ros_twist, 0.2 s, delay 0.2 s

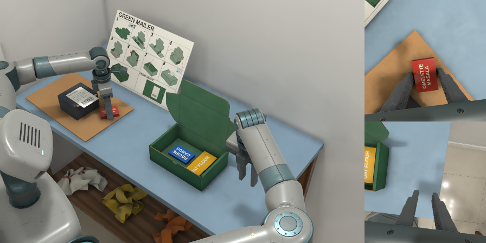R 657 -147 164, 14 2 -99, 20 -98 1, 32. L 574 539 23, 3 -1 -100, -40 -92 0, 59. Base. Camera -82 -721 1237, 47 57 -67, 77 -64 0

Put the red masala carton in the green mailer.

right_twist: {linear: {x: 0.000, y: 0.000, z: 0.000}, angular: {x: 0.00, y: 0.00, z: 0.00}}
right_gripper: {position: 0.032}
left_twist: {linear: {x: 0.001, y: 0.000, z: -0.004}, angular: {x: 0.03, y: -0.02, z: 0.00}}
left_gripper: {position: 0.053}
cmd_vel: {linear: {x: 0.000, y: 0.000}, angular: {z: 0.00}}
